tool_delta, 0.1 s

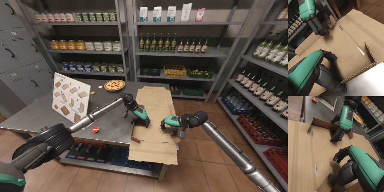R 141 516 327, -1 100 0, -72 -1 70, 41, tips 16 19 125, 23 75 126, 6 76 125, -9 40 66, -21 39 59. L -32 542 398, -17 99 2, -98 -17 10, 84, tips 15 4 125, 24 -98 126, 6 -92 125, -10 -40 60, -21 -40 55. Base. Head 7 35. Camera 1417, 0 61 79, 100 0 0

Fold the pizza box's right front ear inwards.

R472518475495500532501t500499500i501501500m501500501r500500500l500500500 L501499509498501500499t500499500i500502500m500496500r500499499l500500499 B500500500
